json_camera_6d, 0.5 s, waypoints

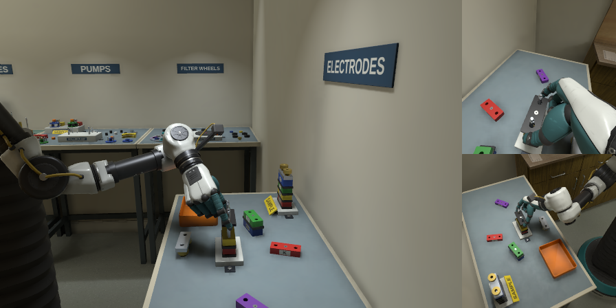R -9 144 751, 53 81 25, 6 25 -97, 51, tips 15 2 125, 15 91 126, 6 43 64, -10 41 57, -21 40 52. Base. Camera 432, 0 -97 -26
{"arm": {"position": [-0.009, 0.144, 0.751], "rotation": [0.844, -0.530, -0.084, 0.064, 0.254, -0.965], "gripper": 0.051, "thumb": [0.015, 0.002, 0.125], "index": [0.015, 0.091, 0.126], "middle": [0.006, 0.043, 0.064], "ring": [-0.010, 0.041, 0.057], "little": [-0.021, 0.040, 0.052]}, "base": [0.000, 0.000, 0.000]}

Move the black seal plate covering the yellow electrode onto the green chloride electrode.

{"arm": {"position": [-0.006, 0.064, 0.737], "rotation": [0.843, -0.532, -0.073, 0.077, 0.255, -0.964], "gripper": 0.037, "thumb": [0.015, 0.015, 0.126], "index": [0.015, 0.078, 0.127], "middle": [0.006, 0.044, 0.063], "ring": [-0.010, 0.042, 0.056], "little": [-0.021, 0.041, 0.051]}, "base": [0.000, 0.000, 0.000]}
